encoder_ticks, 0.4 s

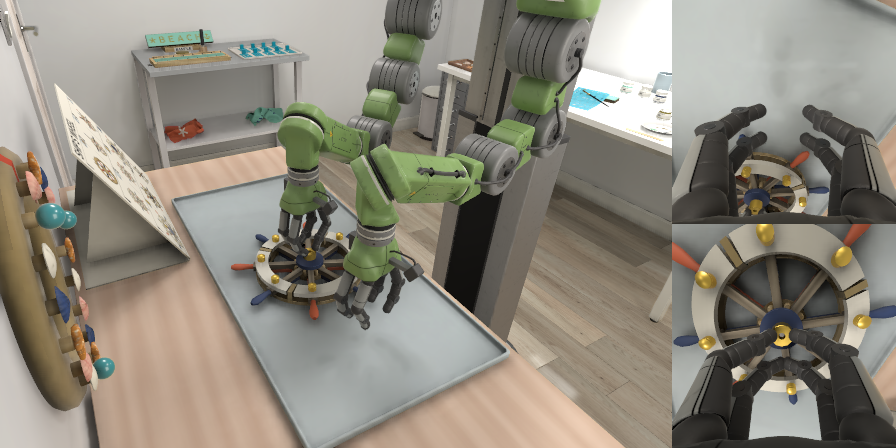R joints -31 31 10 78 105 165 122, 519 68 64, 1 1 -100, 97 24 1, 12, tips 19 -14 145, 18 13 146, -18 4 145, -18 -5 145. L joints 13 -10 78 42 125 142 -54, 512 301 72, 0 0 -100, 97 26 0, 40, tips 19 28 147, 18 -28 147, -18 -28 146, -18 28 146. Torso joints 662. Base. Camera 877 795 630, -43 -72 -54, -87 50 3
1695,2397,2165,2937,3240,3927,3433,12,19,-14,145,18,13,146,-18,4,145,-18,-5,145,2201,1938,2936,2523,3468,3662,1435,40,19,28,147,18,-28,147,-18,-28,146,-18,28,146,662,0,0,2048

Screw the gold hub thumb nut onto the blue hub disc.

1687,2332,2270,2894,3233,3931,3865,0,18,17,125,18,-30,112,-18,-38,109,-18,37,109,2201,1937,2937,2523,3468,3662,1435,40,18,28,147,18,-28,147,-18,-28,147,-18,28,147,662,0,0,2048
